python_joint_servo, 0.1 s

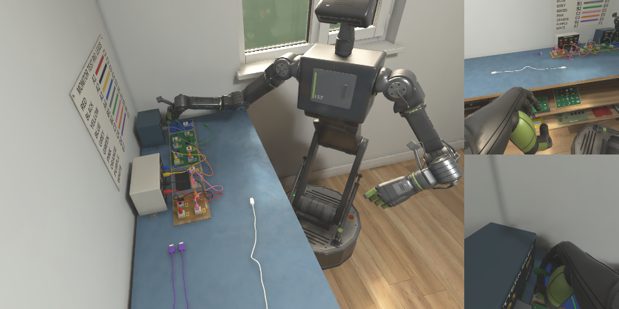R joints 6 46 37 70 -10 -81 105, 286 -805 67, 33 -37 -87, -74 -68 1, 1, tips 18 35 106, 19 56 109, 7 45 63, -10 44 56, -23 42 51. L joints 7 40 14 114 85 -95 -3, 361 259 137, -29 -41 -86, -82 57 0, 15, tips 17 -26 107, 17 -68 108, 7 -44 74, -10 -40 66, -21 -39 60. Torso joints 426. Base. Camera 1125 267 898, -60 -47 -65, -55 83 -9
right.servo_j([0.110, 0.796, 0.639, 1.219, -0.171, -1.418, 1.824])
right.gripper.move(0.001)
right.move_thumb(0.018, 0.035, 0.106)
right.move_index(0.019, 0.056, 0.109)
right.move_middle(0.007, 0.045, 0.063)
right.move_ring(-0.010, 0.044, 0.056)
right.move_little(-0.023, 0.042, 0.051)
left.servo_j([0.114, 0.698, 0.238, 1.998, 1.487, -1.663, -0.056])
left.gripper.move(0.015)
left.move_thumb(0.017, -0.026, 0.107)
left.move_index(0.017, -0.068, 0.108)
left.move_middle(0.007, -0.044, 0.074)
left.move_ring(-0.010, -0.040, 0.066)
left.move_little(-0.021, -0.039, 0.060)
torso.move(0.426)
base.move(0.000, 0.000, 0.000)

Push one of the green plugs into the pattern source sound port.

right.servo_j([0.098, 0.791, 0.649, 1.234, -0.170, -1.422, 1.822])
right.gripper.move(0.000)
right.move_thumb(0.021, 0.050, 0.098)
right.move_index(0.022, 0.041, 0.098)
right.move_little(-0.022, 0.042, 0.051)
left.gripper.move(0.016)
left.move_thumb(0.017, -0.025, 0.107)
left.move_index(0.018, -0.068, 0.108)
left.move_middle(0.007, -0.044, 0.073)
